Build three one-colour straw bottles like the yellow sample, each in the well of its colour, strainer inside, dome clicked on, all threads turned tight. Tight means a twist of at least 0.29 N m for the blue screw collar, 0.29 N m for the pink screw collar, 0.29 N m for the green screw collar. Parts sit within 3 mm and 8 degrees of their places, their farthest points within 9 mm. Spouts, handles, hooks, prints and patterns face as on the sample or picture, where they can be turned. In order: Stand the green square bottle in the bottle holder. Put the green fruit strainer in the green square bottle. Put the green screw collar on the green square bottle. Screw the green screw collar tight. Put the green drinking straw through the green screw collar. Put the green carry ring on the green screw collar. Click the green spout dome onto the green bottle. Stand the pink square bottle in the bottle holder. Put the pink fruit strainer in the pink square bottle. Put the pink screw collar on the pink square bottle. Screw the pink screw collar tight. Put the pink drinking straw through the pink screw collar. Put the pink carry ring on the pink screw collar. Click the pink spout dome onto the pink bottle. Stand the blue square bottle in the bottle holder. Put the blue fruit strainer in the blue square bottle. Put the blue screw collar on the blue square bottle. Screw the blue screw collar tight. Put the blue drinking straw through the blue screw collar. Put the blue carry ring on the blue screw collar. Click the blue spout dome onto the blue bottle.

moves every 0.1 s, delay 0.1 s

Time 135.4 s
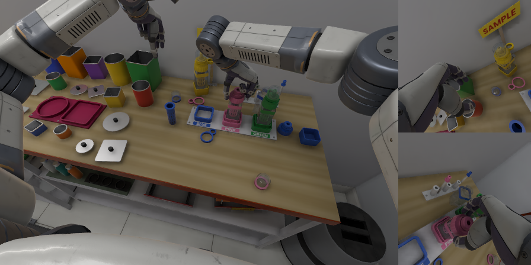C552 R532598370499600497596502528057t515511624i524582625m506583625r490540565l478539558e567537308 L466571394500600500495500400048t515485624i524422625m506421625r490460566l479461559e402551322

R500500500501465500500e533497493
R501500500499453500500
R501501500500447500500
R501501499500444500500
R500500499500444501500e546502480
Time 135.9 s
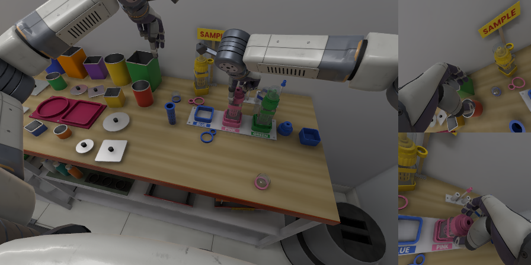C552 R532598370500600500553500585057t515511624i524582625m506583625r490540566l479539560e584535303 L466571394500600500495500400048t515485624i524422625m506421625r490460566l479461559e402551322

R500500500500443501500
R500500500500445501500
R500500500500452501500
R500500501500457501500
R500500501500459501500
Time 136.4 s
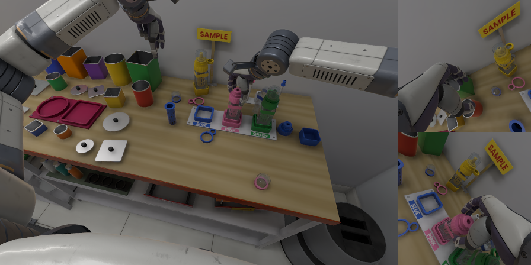C552 R531598369501600500464500593057t515511624i524582625m506583625r490540566l479539560e603539295 L466571394500600500495500400048t515485624i524422625m506421625r490460566l479461559e402551322

R501500501500459500500
R500500501500459500500
R500500501500456500500
R500501500500454500500
R500501500500450500500
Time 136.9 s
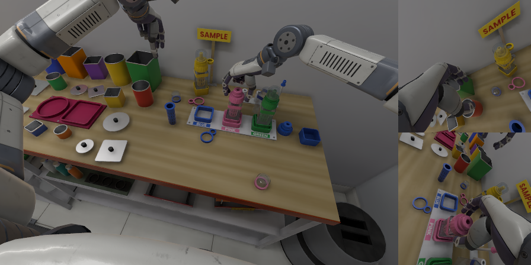C552 R532598370501600500411501545057t515511624i524582625m506583625r490540566l479539560e603550295 L466571394500600500495500400048t515485624i524422625m506421625r490460566l479461559e402551322

R499500500500447500500
R499499500500448500500
R499500500500455500500
R500500500500468500500
R500500500500484499500
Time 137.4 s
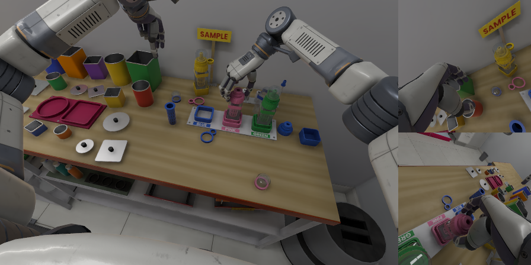C552 R532598370499600500407499464057t515511624i524582625m506583625r490540566l479539560e582555306 L466571394500600500495500400048t515485624i524422625m506421625r490460566l479461559e402551322

hold
hold
hold
R501499500t500505500i500495500m500495500
R501498499
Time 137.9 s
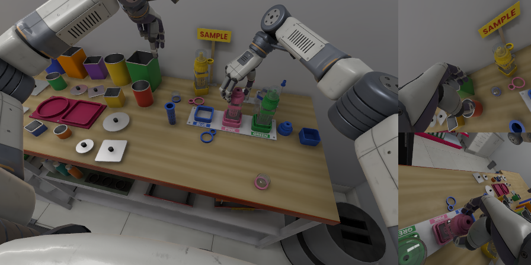C552 R532598370500600500410500456056t515511624i524582625m506582625r490540566l479539560e575554307 L466571394500600500495500400048t515485624i524422625m506421625r490460566l479461559e402551322

Rt500505500i500495500m500495500
R501499500500502500500t500504500i500495500m500495500
R500500500500514500500t500504500i500495500m500495500e523500493
R500501500500529500500t500501500i500499500m500499500
R502501500500543500500t501514498i499495499m500495498r500500499l500500499
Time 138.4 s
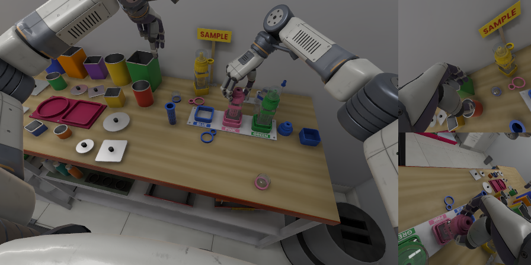C552 R532598370501600500405501468045t515515625i524575626m506576626r490540566l479539560e579554306 L466571394500600500495500400048t515485624i524422625m506421625r490460566l479461559e402551322

R502501500501552500500t502527494i499489498m500489496r500500497l500500497e556498476
R501501500501552501500t504536489i498483496m500483494
R500501499501549501500t503534490i498482496r500500497l501500497e535479480
R500501500500547501500t504535489i498480495m499481494r500500497
R500501500500543501500l501501498e513468489
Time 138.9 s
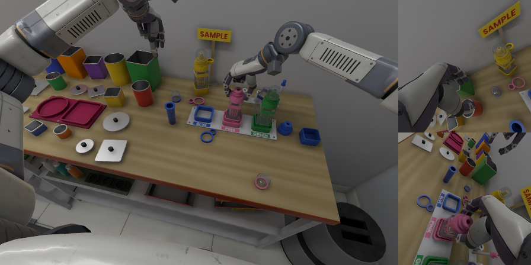C552 R532599370501600500414501550042t515519624i524576625m506575625r490540562l479539556e602551296 L466571394500600500495500400048t515485624i524422625m506421625r490460566l479461559e402551322

R500501500500542501500r500500497l500500498
R500501500500541500500e499485499
R500501500500542500500r500501497l500500498
R500501500500544500500
R500501501500549500500
